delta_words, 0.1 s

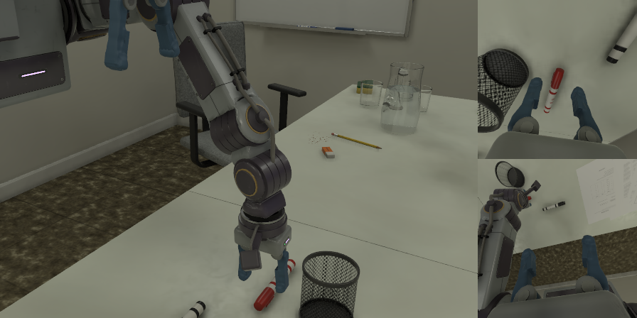R -102 92 522, 0 100 0, -50 0 -86, 72. L 42 443 598, 4 100 7, -88 0 47, 46. Camera 503, 0 39 92, 100 -1 0

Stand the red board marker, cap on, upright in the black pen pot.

R right 0 L down 25 away 5
